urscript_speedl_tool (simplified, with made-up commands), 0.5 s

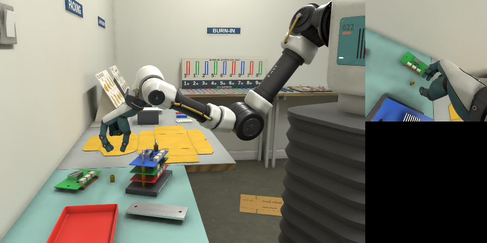R -194 282 889, 0 100 0, -97 0 24, 25, tips 15 27 124, 24 67 125, 6 67 125, -10 40 66, -21 39 60. Base. Camera 1190, 0 22 97, 100 0 0

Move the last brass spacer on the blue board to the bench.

speedl(in_tool([-0.088, -0.154, -0.053, 0.00, 0.00, 0.00]), a=5)
rq_move(189)
set_thumb([0.000, 0.000, 0.000])
set_index([0.000, 0.000, 0.000])
set_middle([0.000, 0.000, 0.000])
set_ring([0.000, 0.000, 0.000])
set_little([0.000, 0.000, 0.000])
set_base([0.000, 0.000, 0.000])
